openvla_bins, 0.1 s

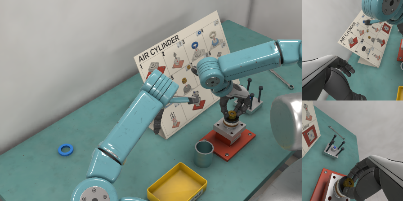R 255 38 1293, 0 75 66, 94 -22 26, 21, tips 15 29 124, 23 65 125, 6 65 124. L 4 51 1117, 0 75 66, 27 64 -72, 63, tips 15 -8 125, 21 -86 126, 4 -86 126. Base. Camera 1005, 0 -75 -66

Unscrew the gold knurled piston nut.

128 128 128 128 128 128 15 127 129 128 128 126 127 128 126 127 128 128 128 128 128 128 169 128 128 128 128 128 128 128 128 128 128 128 128
